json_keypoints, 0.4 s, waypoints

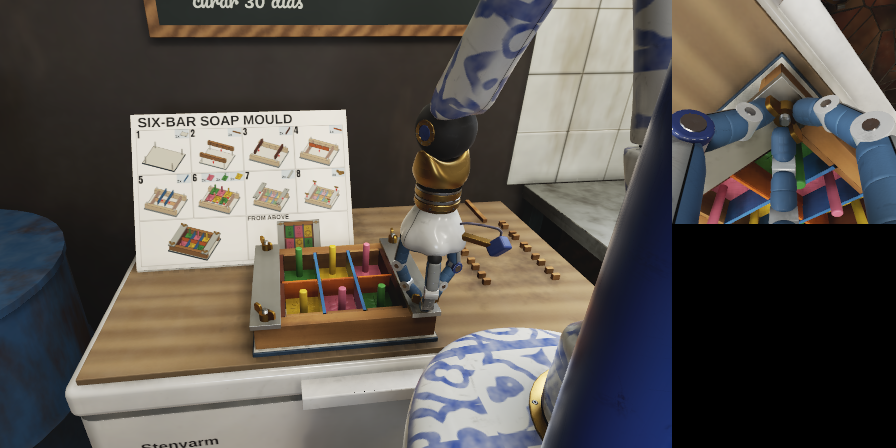R 328 102 940, 0 0 -100, -32 95 0, 13, tips 0 -15 146, 13 8 146, -11 6 145. Base. Camera -184 301 1336, 88 -11 -46, -12 -99 1
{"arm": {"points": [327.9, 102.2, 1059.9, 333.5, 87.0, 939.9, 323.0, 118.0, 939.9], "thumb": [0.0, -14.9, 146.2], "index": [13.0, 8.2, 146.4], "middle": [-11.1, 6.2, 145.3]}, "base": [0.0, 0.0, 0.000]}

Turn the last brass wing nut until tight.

{"arm": {"points": [327.4, 100.5, 1059.3, 322.3, 92.1, 939.3, 333.6, 108.7, 939.4], "thumb": [0.0, -11.9, 145.2], "index": [8.0, 4.1, 144.4], "middle": [-8.9, 5.2, 144.1]}, "base": [-0.1, 0.0, 0.000]}
